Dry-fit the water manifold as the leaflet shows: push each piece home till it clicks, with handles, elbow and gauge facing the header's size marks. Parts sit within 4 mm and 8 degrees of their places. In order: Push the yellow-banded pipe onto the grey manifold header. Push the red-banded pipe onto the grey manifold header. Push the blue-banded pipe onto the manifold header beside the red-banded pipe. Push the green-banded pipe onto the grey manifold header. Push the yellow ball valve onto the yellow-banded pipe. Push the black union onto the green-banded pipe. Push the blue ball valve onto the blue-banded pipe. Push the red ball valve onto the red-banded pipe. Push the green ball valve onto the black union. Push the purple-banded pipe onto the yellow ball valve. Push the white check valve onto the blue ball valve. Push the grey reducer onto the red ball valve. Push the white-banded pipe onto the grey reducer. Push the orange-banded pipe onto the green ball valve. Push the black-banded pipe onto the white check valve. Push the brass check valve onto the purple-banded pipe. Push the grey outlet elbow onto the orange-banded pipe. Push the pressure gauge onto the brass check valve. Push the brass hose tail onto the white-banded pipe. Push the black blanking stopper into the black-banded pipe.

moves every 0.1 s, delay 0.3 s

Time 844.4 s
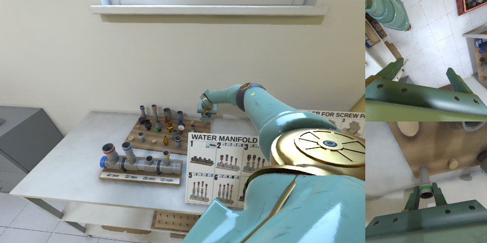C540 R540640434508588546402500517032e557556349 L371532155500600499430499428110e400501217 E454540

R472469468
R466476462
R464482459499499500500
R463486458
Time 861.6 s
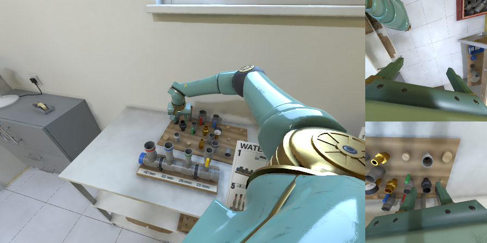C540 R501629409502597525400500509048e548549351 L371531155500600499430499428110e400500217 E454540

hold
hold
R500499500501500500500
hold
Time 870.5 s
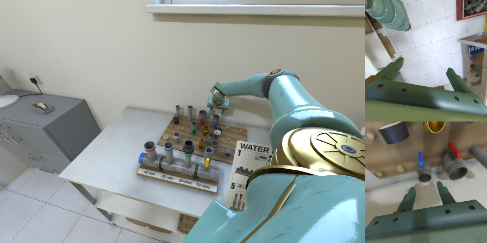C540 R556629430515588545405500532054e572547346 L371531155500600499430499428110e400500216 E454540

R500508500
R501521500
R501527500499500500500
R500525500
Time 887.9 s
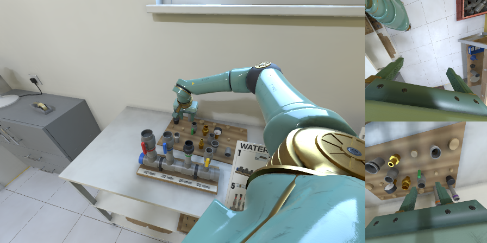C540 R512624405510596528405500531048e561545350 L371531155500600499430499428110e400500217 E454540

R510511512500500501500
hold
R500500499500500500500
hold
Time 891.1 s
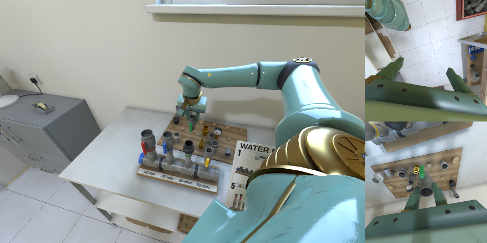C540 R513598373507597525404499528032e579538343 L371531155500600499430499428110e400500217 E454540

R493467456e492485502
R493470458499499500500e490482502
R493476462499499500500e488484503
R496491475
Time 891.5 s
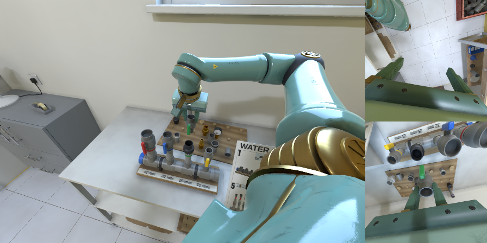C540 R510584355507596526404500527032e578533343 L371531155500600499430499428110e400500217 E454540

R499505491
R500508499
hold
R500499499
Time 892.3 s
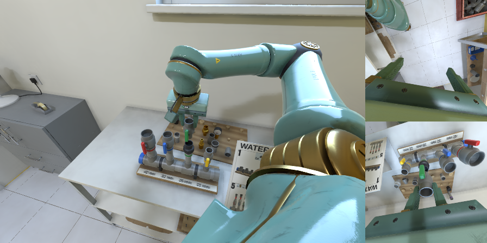C540 R508580344507597525403500526032e575530345 L371531155500600499430499428110e400500217 E454540

R501518496503499499500
R501519497
R500516498
R500514499
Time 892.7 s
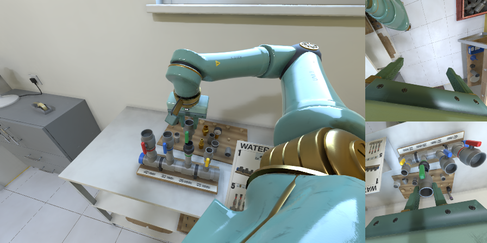C540 R508584343507596527403500525032e574531345 L371531155500600499430499428110e400500217 E454540

R500514500
R501517500
R501523500
R501524501
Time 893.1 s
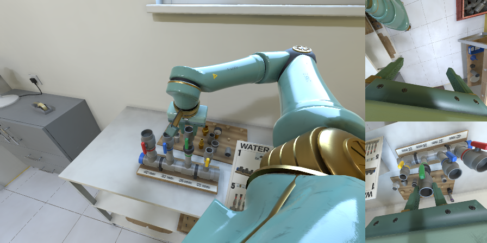C540 R508589343507596528403500525032e573532346 L371531155500600499430500428110e400500217 E454540

R499501504499500500500
hold
hold
R502501498
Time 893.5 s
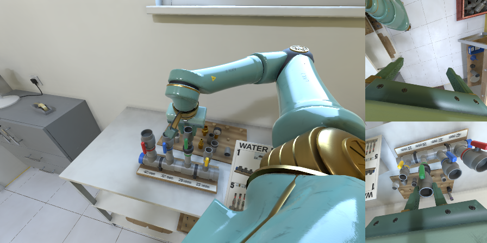C540 R507588343508595530403500525032e573532346 L371531155500600499430500428110e400500217 E454540

hold
hold
R500492500
R501484500
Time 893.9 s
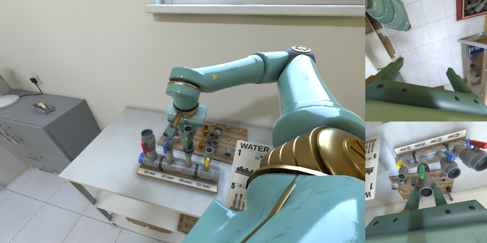C540 R507588344507595530403499525032e573532346 L371531155500600499430499428110e400500217 E454540

R500481500
R500485499
R500492500
R500497500
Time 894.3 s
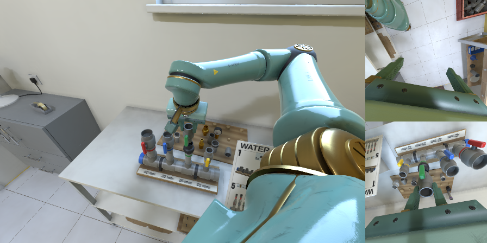C540 R508583343507595529403500525032e574531345 L371531155500600499430499428110e400500216 E454540

hold
hold
R503508500498500500500
R504517501496500501500
R504518501
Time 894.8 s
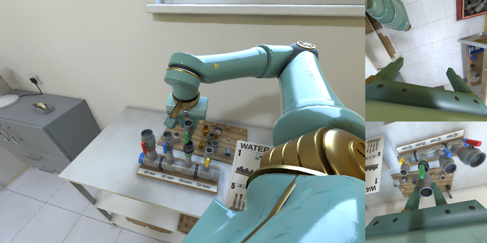C540 R507581343507595529403500525032e573530345 L371531155500600499430499428110e400500216 E454540

R502515500
R501512499
R500509499
hold
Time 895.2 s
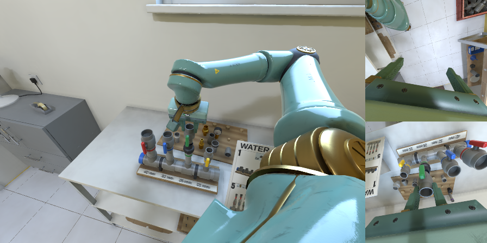C540 R509588344507596526403500525032e575533345 L371531155500600499430499428110e400500216 E454540

hold
R501500499
hold
R501501499499500499500
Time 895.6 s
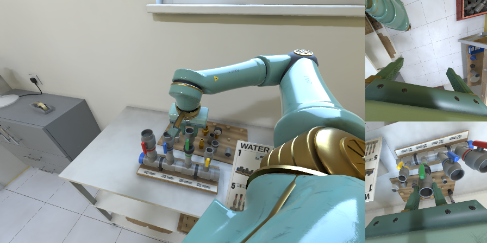C540 R509591344506596526403499525032e576534345 L371531155500600499430499428110e400500216 E454540

R501504499
R502509499
R502511498
R502511498
R502510498
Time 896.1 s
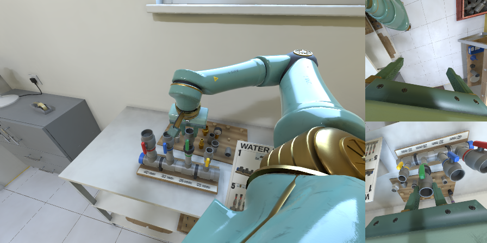C540 R508592344506596526403500525032e576535345 L371531155500600499430499428110e400500216 E454540

hold
hold
R502505498
R502500498
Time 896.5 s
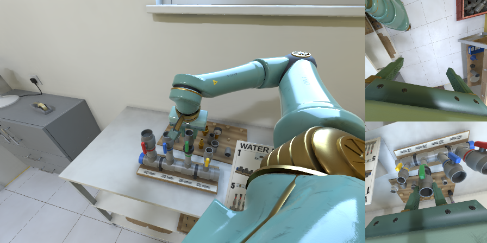C540 R508594344506596526403499525032e575535345 L371531155500600499430499428110e400500217 E454540

hold
R502499498
hold
hold
R502499498499500499517
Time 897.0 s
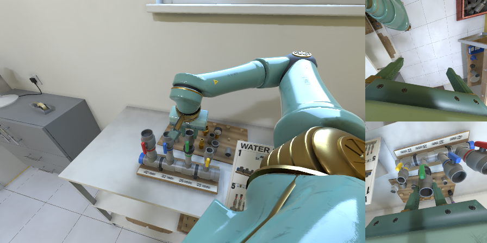C540 R508593344506596526403499525032e576535345 L371531155500600499430499428110e400500216 E454540

hold
hold
R500500500
R499499500
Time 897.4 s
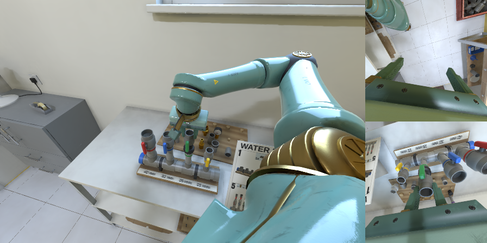C540 R509593343506596526403499525048e576535345 L371531155500600499430499428110e400500216 E454540

R500490500
R500481500
R500477500
R500478500
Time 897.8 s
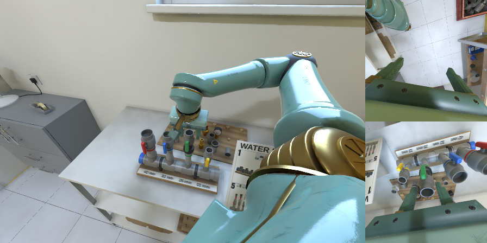C540 R509593343507597525403500525049e576535345 L371531155500600499430499428110e400500216 E454540

R500487500
hold
R501499500
hold
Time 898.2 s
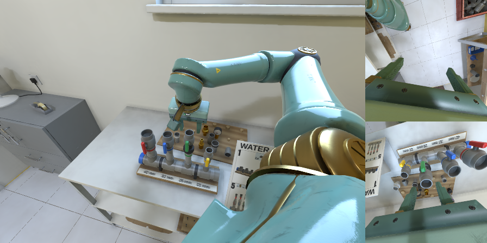C540 R509584344506597525403500525049e576532344 L371531155500600499430499428110e400500217 E454540

hold
B502501500
B505503500
B509505500
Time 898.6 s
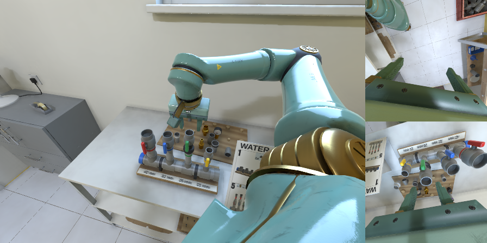C540 R509583344506597525403500525049e576532344 L371531155500600499430499428110e400500217 E454540

B513508499
B517510499
B520512500
R499500500 B523513500
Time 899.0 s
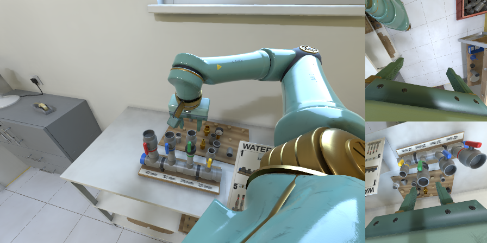C540 R509583344506597525403500525049e576532344 L371531155500600499430499428110e400500217 E454540

B526515499
B528516499
B530517500
B531518500
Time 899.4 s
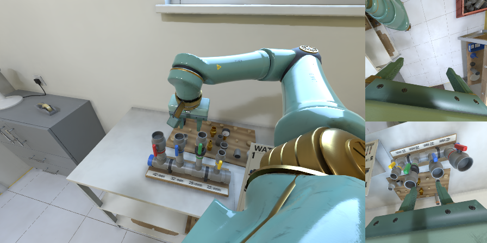C540 R509583344506597525403500525049e576532344 L371531155500600499430499428110e400500217 E454540

B532518499
B532518499
B531518500
B530518500
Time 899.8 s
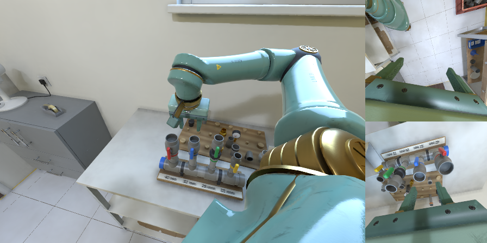C540 R509583344506597525403500525049e576532345 L371531155500600499430499428110e400500217 E454540

B529517499
B527516499
B525514500
B522512500
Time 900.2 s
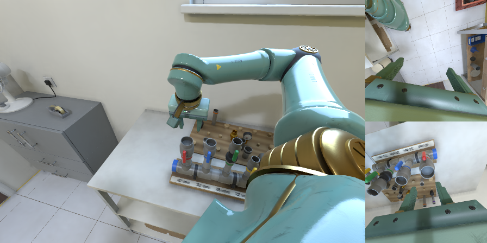C540 R509583344506597525403500525049e576532344 L371531155500600499430499428110e400500217 E454540

B519511500
B516509500
B512507500
B507505500
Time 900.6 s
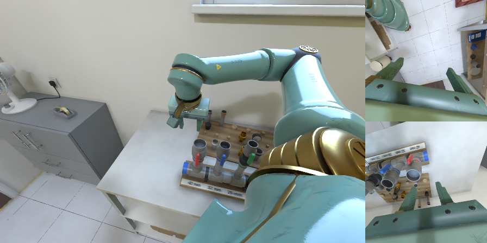C540 R509583343507597525403500525049e576532344 L371531155500600499430499428110e400500216 E454540

B504502499
hold
hold
hold
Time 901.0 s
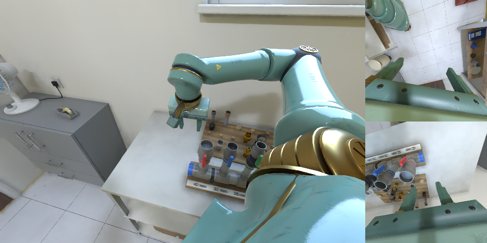C540 R509583344507597525403500525049e576532344 L371531155500600499430500428110e401500217 E454540

hold
R506505511501500500496
R512512525502501500500
R518517537502501499500
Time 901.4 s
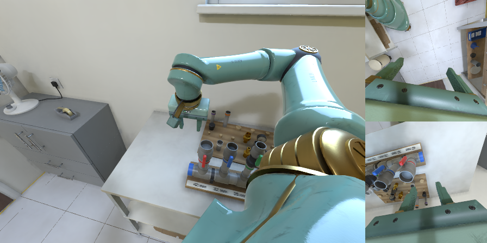C540 R509583344506597525403500525049e576532344 L371531155500600499430499428110e400500217 E454540

R521520543503501499500
R522522546504501499500
R522522547504501499500
R523522547504501499500
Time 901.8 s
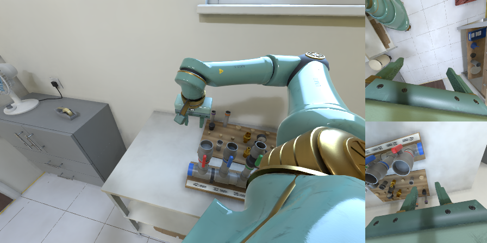C540 R515590358508596528403500526045e583537341 L371531155500600499430499428110e400500216 E454540

R523521547504501499500
R523521547504501499500
R522522547504501499500
R522522548504501499500
